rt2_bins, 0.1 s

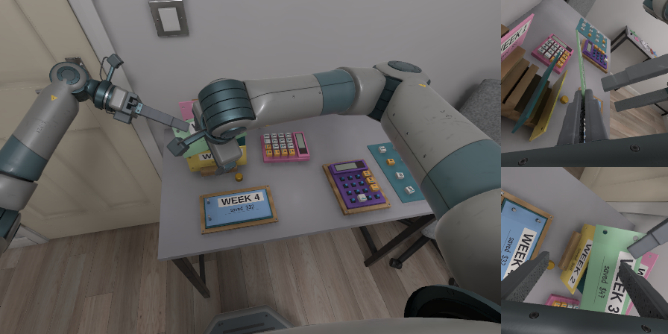R 544 17 201, 49 17 -86, 81 29 52, 112. L 625 78 213, -20 -86 -48, -70 -21 68, 4. Base. Head -10 53. Camera 129 -12 658, 60 -11 -80, -17 -98 0

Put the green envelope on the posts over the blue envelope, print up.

0 130 129 125 128 128 128 31 120 128 124 125 139 129 255 128 128 128 128 128
